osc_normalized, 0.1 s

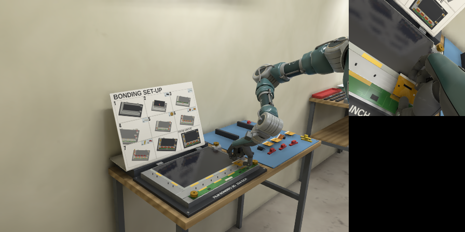R 376 -230 36, 1 0 -100, 63 -78 0, 21, tips 16 21 107, 17 71 108, 6 44 69, -10 41 62, -21 39 56. Base. Camera 693 796 565, -5 -95 -30, -100 5 1

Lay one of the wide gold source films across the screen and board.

[0.000, 0.007, -0.012, -0.013, 0.003, -0.015, 0.59, 0.000, 0.000, 0.000, 0.000, 0.000, 0.000, 0.000, 0.000, 0.000, 0.000, 0.000, 0.000, 0.000, 0.000, 0.000, 0.000, 0.000, 0.000]
